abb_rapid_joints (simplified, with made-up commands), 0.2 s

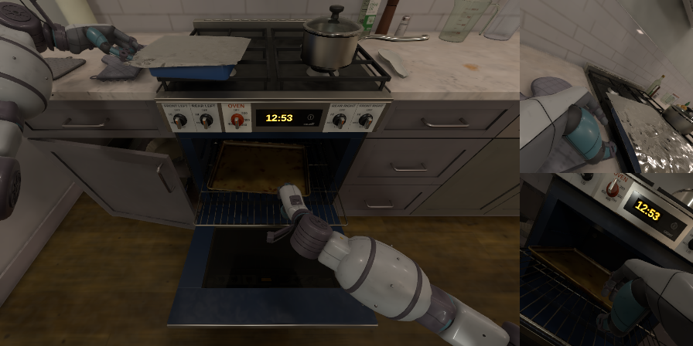R joints 53 40 -52 121 -16 -63 67, 668 -89 578, 41 5 -91, 91 5 41, 37, tips 21 29 153, 33 86 155, 9 86 154. L joints 102 38 -21 48 98 -81 10, 959 387 985, -13 -88 -47, -99 13 3, 23, tips 21 -28 153, 22 -88 155, 9 -54 93. Torso joints 270. Base. Head 0 49. Camera 259 0 1216, 66 0 -75, 0 -100 0
T_ROB_R: MoveAbsJ [52.5,39.7,-52.2,121.3,-16.3,-63.0,66.5], v10, fine, tool0;
T_ROB_R: g_MoveTo 36.6;
T_ROB_R: Set_thumb [21.1,29.2,152.9];
T_ROB_R: Set_index [33.2,85.9,154.6];
T_ROB_R: Set_middle [9.3,86.5,154.2];
T_ROB_L: MoveAbsJ [101.9,38.0,-21.0,48.4,98.4,-80.8,10.5], v10, fine, tool0;
T_ROB_L: g_MoveTo 22.8;
T_ROB_L: Set_thumb [21.1,-27.9,152.6];
T_ROB_L: Set_index [22.5,-88.3,154.5];
T_ROB_L: Set_middle [8.9,-54.0,92.7];
Set_torso [270.0];
Set_base [0.0,0.0,0.0];
Set_head [0.0,48.7];

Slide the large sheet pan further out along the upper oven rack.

T_ROB_R: MoveAbsJ [60.3,31.4,-53.2,116.1,-5.0,-73.7,60.1], v300, fine, tool0;
T_ROB_R: Set_thumb [21.2,28.4,152.9];
T_ROB_R: Set_index [33.1,87.0,154.4];
T_ROB_R: Set_middle [9.3,85.8,154.1];
T_ROB_L: MoveAbsJ [101.9,38.0,-20.9,48.5,98.4,-80.8,10.6], v10, fine, tool0;
T_ROB_L: g_MoveTo 23.1;
T_ROB_L: Set_thumb [21.2,-27.7,152.7];
T_ROB_L: Set_index [22.4,-88.1,154.5];
T_ROB_L: Set_middle [8.9,-54.0,92.8];
Set_torso [269.1];
Set_base [-0.2,0.0,0.0];
